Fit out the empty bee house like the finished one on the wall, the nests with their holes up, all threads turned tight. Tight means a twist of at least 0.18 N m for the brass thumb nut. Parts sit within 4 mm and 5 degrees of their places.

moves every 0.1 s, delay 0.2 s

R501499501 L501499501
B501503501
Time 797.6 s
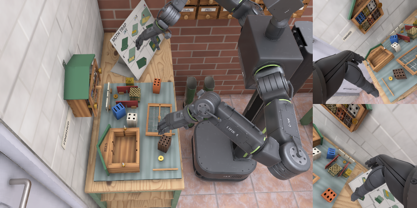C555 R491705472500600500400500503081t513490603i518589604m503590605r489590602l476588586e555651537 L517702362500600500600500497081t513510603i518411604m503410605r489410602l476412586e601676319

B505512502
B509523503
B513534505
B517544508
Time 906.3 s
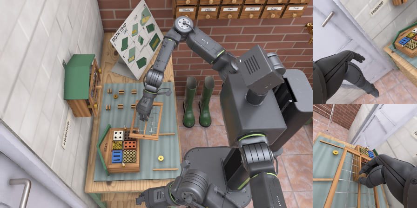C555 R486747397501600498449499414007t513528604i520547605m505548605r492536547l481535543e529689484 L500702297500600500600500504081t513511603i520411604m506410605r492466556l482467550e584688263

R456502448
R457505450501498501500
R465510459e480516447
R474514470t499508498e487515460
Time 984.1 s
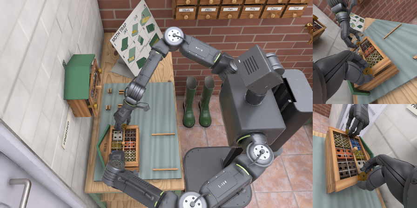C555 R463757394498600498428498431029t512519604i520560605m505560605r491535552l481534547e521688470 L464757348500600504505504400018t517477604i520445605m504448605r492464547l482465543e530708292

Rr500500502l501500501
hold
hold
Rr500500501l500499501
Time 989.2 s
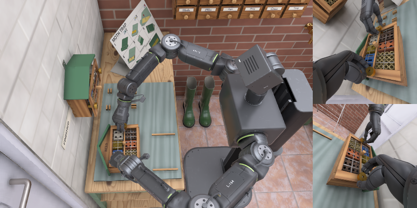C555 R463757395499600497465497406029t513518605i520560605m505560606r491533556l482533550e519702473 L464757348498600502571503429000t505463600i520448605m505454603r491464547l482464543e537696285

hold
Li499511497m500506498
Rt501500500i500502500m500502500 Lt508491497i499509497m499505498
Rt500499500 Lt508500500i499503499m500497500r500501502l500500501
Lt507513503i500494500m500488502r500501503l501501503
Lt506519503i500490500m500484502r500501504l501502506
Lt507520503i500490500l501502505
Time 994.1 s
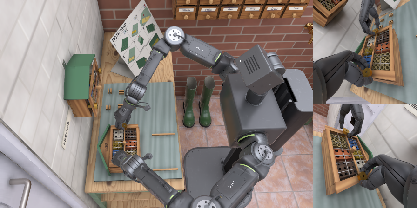C555 R463757395497600498424496435017t508524604i520554605m505554604r492536547l482535543e521688470 L466757349497600503568504427028t513481604i520440605m505440605r491466555l482467550e538697284

hold
Rt513524491i498491497
R501499498500501500500
R501499498500505500500
R501499498500510500500
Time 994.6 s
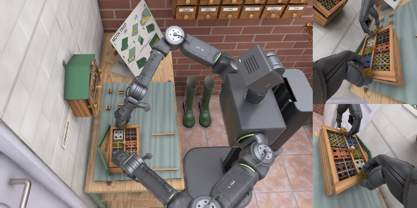C555 R463757396497600498423496436017t510524604i520555605m504553604r492536547l482535543e521688470 L466757349497600502568504427028t513481604i520440605m505440605r491466555l482467550e538696284

R502499498500514500500
R502499498499515500500
R502499497499512500500t514524490i498490496
R502499497500509500500e498496492
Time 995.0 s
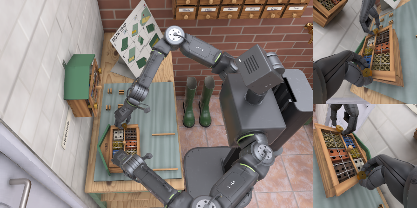C555 R463757396497600498416497446017t509524604i520555605m504552604r492536547l482535543e521687469 L466757349497600502568504427028t513481604i520440605m505440605r491466555l482467550e538696284

R501498498500507500500
R501498498500506500500
R501499497500506500500
R502499497500506500500t515524490i497488496m500495498
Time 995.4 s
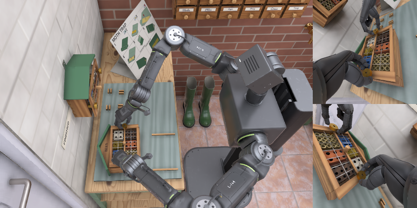C555 R463757396497600499412497453016t510525604i520556604m504552603r492536547l482535543e521686468 L466757349497600502568504427028t513481604i520440605m505440605r491466555l482467550e538696284

R502499497500506500500t510522491i498486496m500501501
R501498497500505500500
R501498497500505500500
R501499497499505500500t510520492i498486496m500498499
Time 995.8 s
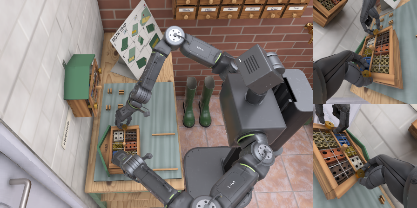C555 R463757396497600499409497459014t514527603i520557605m504548603r492536547l482535543e521685467 L466757349497600502568504427030t513482604i520440605m505440605r491466555l482467550e538696284

R501499497499505500500 Lt500499501
R501499497500505501500
R501499498500504500500
Lt500498500
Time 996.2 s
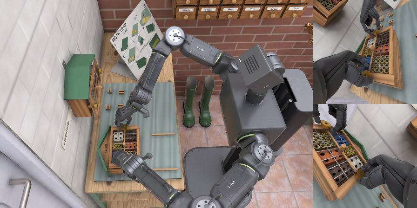C555 R463757396497600499407497464013t514526604i520556605m504547602r492536547l482535543e520685466 L466757349497600502568504427030t513482605i520440605m505440605r491466555l482467550e538696284

R502498497
Rt506522491i499485495m500496499
Lt500498499
Ri498484495
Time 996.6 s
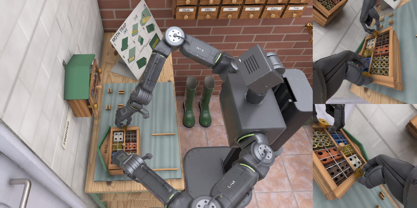C555 R463757396497600499406497466011t517528603i519555605m504546602r492536547l482535543e520685466 L466757349497600502568504427029t513482605i520440605m505440605r491466555l482467550e538696284

R501499499t505520492m501500500
Rt505519492
Ri499485495m500501500
hold
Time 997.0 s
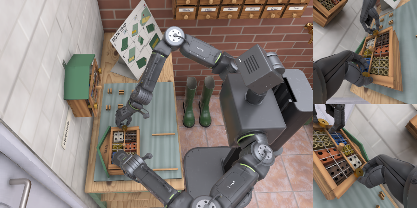C555 R463757396497600499406497466008t517529603i518555605m505544601r492536547l482535543e520685466 L466757349497600503568504427029t513481604i520440605m505440605r491466555l482467550e538696284

Rt504516494i500488496 Lt500501500i500498500m500498500
Rt502507498i500495499
Rt500499500i499500500 Lt500501500i500498500
Rt500499500i499501500m501501500 Lt500501500
Rt500499500i499502500m501502501
Rt501499500i500502500m500503501
Rt501496500i500504500m500506501
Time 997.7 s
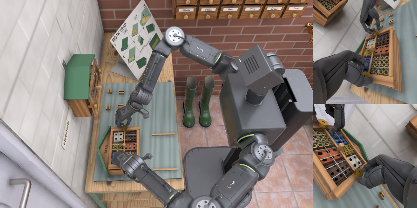C555 R463757396497600499406497466012t516526604i518556605m505544601r492536547l482535543e520685466 L466757349497600503568504427032t513483604i520438605m505438605r491466555l482467550e538696284

Rt499491500i501507500m500512502r500499501l500500502
Rt498490500i501505500m500513503r500498505l500498504
Rt497494500i502501500r500499504l501498505 Lt500501500
Rt498498500m500505501r500499506
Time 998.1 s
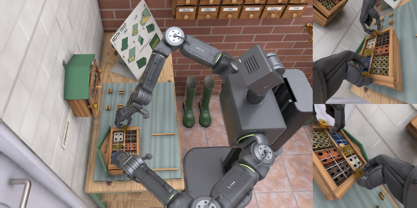C555 R463757395497600499406497466022t516522604i518561605m505551602r492536547l482535543e520685466 L466757349497600503568504427032t513483604i520438605m505438605r491466555l482467550e538696284

Rm500503501l500500501
Rr500499503l500500501
Rt500501500l500500501
Rr500500501l500499502
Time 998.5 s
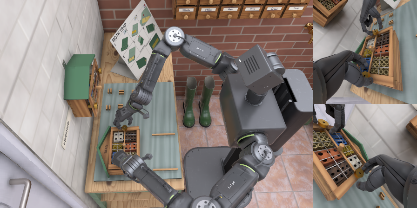C555 R463757395497600499406497466033t513516604i520562605m505561605r492534554l482533548e520685466 L466757349497600503568504427033t513483604i520438605m505438605r491466555l482467550e538696284

Rl500500501
Rl500500501
R502499498500497500500i500499500m500499500 L500499498t500498500
R503499492500490501500t500507499i500496499m500496499r500500499l501500500 L498499493t500492499i500504500m500503500r500500499l500500499
R504499489500480500500t499500500i500499500m500499500r499500500 L497499489t500498500i500501500m500501500r500500501l501500500
R504500491500468500500t500508499i499496499m500496499r500500499l500500499 L498499491500501500500t500492498i500504499m500504499r500500499l500500499
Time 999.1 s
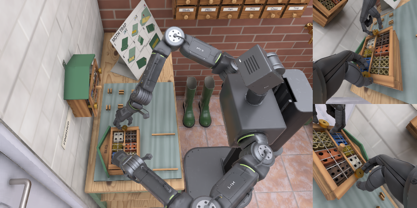C555 R463757395497600499407497462030t513518604i520561605m505561605r492534555l482533550e520685466 L466757348497600503568504427030t513482604i520439605m505439605r491466555l482467550e538697284

R502500495500459500500t500499501i500500501m500501501r500500501l500499500 Lt498501500i500499500m500500501r500500501l500500501
R500499499499455500500 Li500499500
R499498500498455501500i500498500m500497500l500500501 L500499501t499504501m500499501
R500498501498459501500i500494500m500494500 L501500501500501500500t500502500
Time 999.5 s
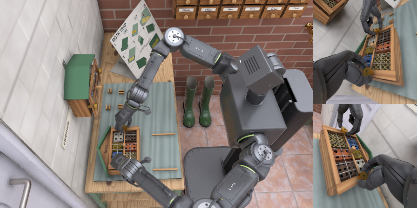C555 R464757392498600499430498429027t513520604i520559606m505560605r492534555l482532550e520690469 L465757346498600503568504427028t513480604i520440605m505440606r491466555l482468550e539698283

R501499501498467501500i500494500 Lm500500499
R502499501499479501500i500495500m500495500 L501499500
Rt500508499i500498499m500498499r500500499l500500499 L501499500
Rt501517496i499495498m500494497r500500497l500500498 Lt500499500
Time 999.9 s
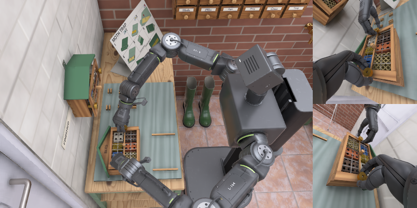C555 R463757392499600497463496407023t513519605i520554606m505554606r492534556l482533550e519701472 L465757346498600503567504426030t513482604i520440605m505440605r491466556l482468550e539698283

Rt502524492i499491496m500491495l501500498
R501499500i499490496m500490495r500500497l501500498
Rt500515496i499493498m500493497l501501498
R500499500500505500500t500514496r500500498l501500498e500494498
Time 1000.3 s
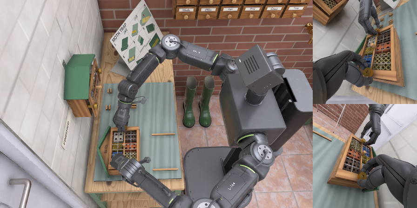C555 R464757392499600496466496406018t514523604i520553605m506554605r492534553l482533548e519702472 L465757346498600503567504426029t513481604i520440605m505440605r491466556l482468550e539698283

R500499500500511500500r500500498l500500498
R500499501500516500500r500500498l500500498
R500499501500518500500
R500499501500519500500t501516495r500500498l500500498
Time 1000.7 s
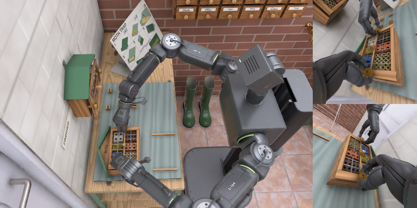C555 R463757392498600497457496410019t513522604i520553605m506554605r492534550l482533546e519699472 L465757346498600503567504426029t513481604i520440605m505440605r491466556l482468550e539698283

R500499500500519500500t502517495m499492497l500501498
R500499500500519500500t503519494i498492497m499491496r500501498e502476490
R501499500500520500500t504521493i498491497m499490496
R500499501500520500500t506521493l500501499
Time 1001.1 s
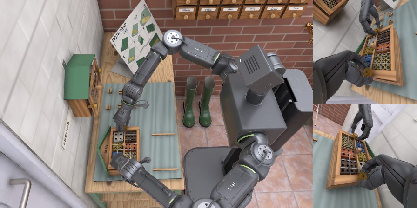C555 R463757392498600497441497419018t511522604i520553605m505553605r492534549l482534544e520694471 L465757346498600503567504426029t513481604i520440605m505440605r491466556l482468550e539698283

R500499501500520501500t507521493r499501499e501485490
R500499501500515501500
hold
Rt510522493r500501500
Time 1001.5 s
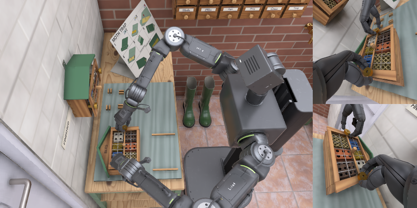C555 R464757392497600498424496436018t508523604i520552605m505553605r491535547l482535543e521686467 L465757346498600503567504426029t513481604i520440605m505440605r491466556l482468550e539698283

hold
hold
Rt510522493i498490497m500493497
R502499499500502500500
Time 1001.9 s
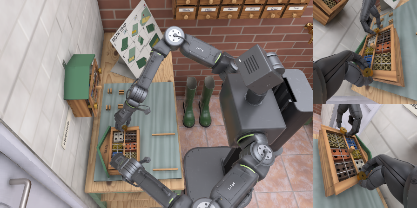C555 R463757393497600498422496438017t510523604i520553605m505552604r491536547l482535543e521685467 L465757346498600503567504426029t513481604i520440605m505440605r491466556l482468550e539698283

R502499499500507500500
R502499499500511500500
R502499499500514500500
R502499499500515500500t511521493i498489496
R502499499500515500500
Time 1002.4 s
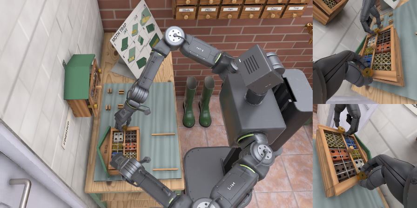C555 R463757393497600498417496444017t510523604i520553605m505552604r491536547l482535543e521685466 L465757346498600503567504426029t513481604i520440605m505440605r491466556l482468550e539698283

R502499499500514500500
R502499499500512500500t513521492i497488496
R502499499500509500500
R502499498500507500500
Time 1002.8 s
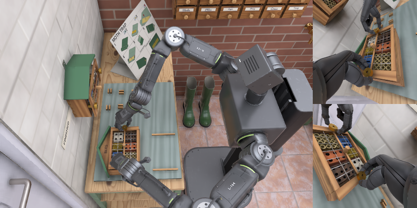C555 R463757393497600498410496456017t509523604i521553605m505552604r491536547l482535543e520684465 L465757346498600503567504426029t513481604i520440605m505440605r491466556l482468550e539698283

R501499500500499500500t515521492
hold
hold
hold
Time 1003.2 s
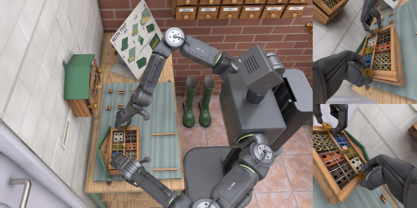C555 R463757393497600499408496462017t509523604i520554605m505552604r491536547l482535543e520684464 L465757346498600503567504426029t513481604i520440605m505440605r491466556l482468550e539698283

hold
R502499498500497500500t511518494i498489496m499494497 L502499500500496500500
R503499497500493500500t505507499i499496499m500498499 L502500500500492500500
R503499497500486500500t500499500i500501500m500501500 L502499500500485500500
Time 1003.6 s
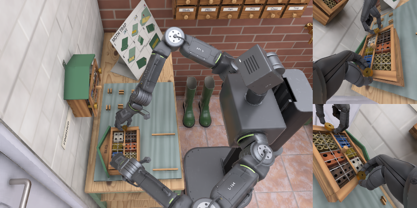C555 R463757393497600498408496460017t510523604i520554605m505552604r491536547l482535543e520684464 L465757346498600503567504426029t513481604i520440605m505440605r491466556l482468550e539698283

R503499498500481500500 L502499500500480500500
R502499499500477500500t501499500i500502500m500502500 L502499500500475500500
R502499499500476500500t501498500i500503500m500502500 L501499500500472500500t500498500i500502500m500502500
R501499500500475500500t502496500i500505500m500504500r500500501l500500501 L501498500500470501500t500496500i500504500m500504500e496484510
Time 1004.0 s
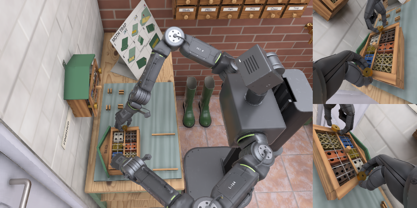C555 R463757392497600498416497446021t509521604i520555605m505554605r491536547l482535543e520686467 L465757346498600502579503439029t513481604i520440605m505440605r491466556l482468550e539694283

R501499500499476500500t503497500m501505500r500498503l500499503 L501498500500472501500m500504500
R501500501499483500500t502499500r500498505l501497503 L501499501500480501500t500497500i500504500m500504500
Rr500499503l500499503 L500499501t500501500i500504500m500504500
Rt501501500r500500502 Li500499500m500502500
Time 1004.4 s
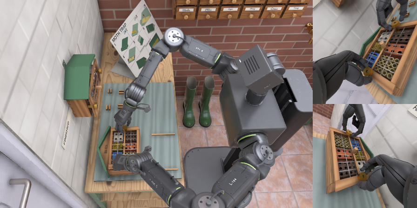C555 R464757392498600498434497425029t511518604i520560605m505559605r492535549l482534544e520691470 L465757346497600501594504467023t512479604i520443605m505444605r491466556l482468550e539689286

Rr500500502l500500501 Lt502490498i499502499m500502499r500500499l500500499
Rl500500501 Lt502480495i499507498m500505498r500500497l501500498
Rr500500502l501500501 Lt502483495m500506497
Rr500500502l501500501 L501499501500502500500t502484495i499508498m500507497r500500497l501499498
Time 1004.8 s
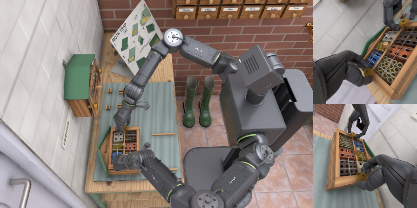C555 R464757392498600497438497422030t512518604i520560605m506560605r492534552l481533547e520692470 L465757346496600501596504472022t512479604i520444605m505446605r491466556l482468550e538689286

Rl500500501 L501499502500507500500t502483495l501500498
Rr500500502l500500501 L502499502500512500500t502486496m500506498r500500498
Rr500500501l500500501 L502499502500515500500r500500498l500500498
Rl500500501 L502499502500516500500
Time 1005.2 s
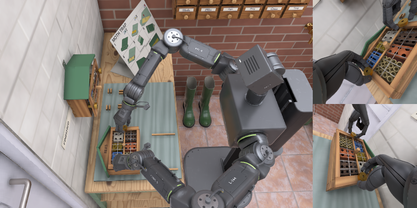C555 R464757392498600497438497422029t512519604i520560605m506560605r492534555l482533548e520692470 L465757346496600501595504468019t512476604i520444605m505446604r492466552l483467547e539690286

L502499502500516500500t501485495r500500498l500500498
L502499502500516500500t501482494i499510497m500507497r500499498l500499498
Rl501500501 L502499502500516500500t500480493i499511496m500508496r500499498
L502499503500514500500t500480493i499512496
